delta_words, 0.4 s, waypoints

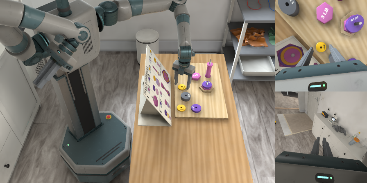R -431 754 788, -66 52 -55, -70 -16 69, 14. L 218 1247 1243, 0 100 0, 83 0 -55, 71. Base. Camera 1290, -4 72 69, 100 5 0

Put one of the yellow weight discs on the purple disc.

R right 0 tipaway 0 L down 12 tipaway 0 close 11 B500500500
